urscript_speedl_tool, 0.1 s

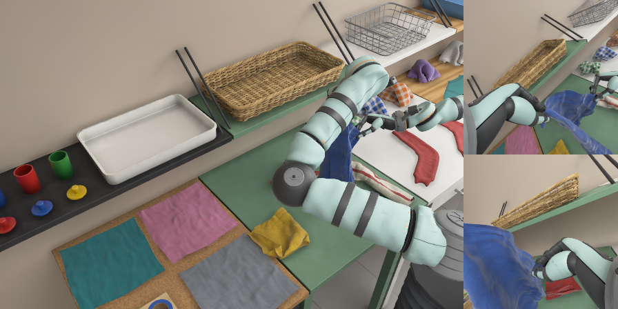R 349 758 972, -77 33 -54, -57 -1 82, 0, tips 11 34 105, 17 40 104, 2 40 105. L 259 619 881, 14 99 10, 51 1 -86, 0, tips 11 -34 105, 17 -40 105, 4 -41 105. Base. Camera 1028, -3 65 76, 100 4 0

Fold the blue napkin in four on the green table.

speedl(in_tool([0.017, -0.030, -0.081, -0.04, -0.68, -0.07]), a=5) # right
rq_move(255) # right
set_thumb([0.000, 0.000, 0.000]) # right
set_index([0.000, 0.000, 0.000]) # right
set_middle([0.000, 0.000, 0.000]) # right
speedl(in_tool([-0.037, 0.009, 0.047, 0.00, 0.00, 0.00]), a=5) # left
rq_move(255) # left
set_thumb([0.000, 0.000, 0.000]) # left
set_index([0.000, 0.000, 0.000]) # left
set_middle([0.000, 0.000, 0.000]) # left
set_base([0.000, 0.000, 0.00])
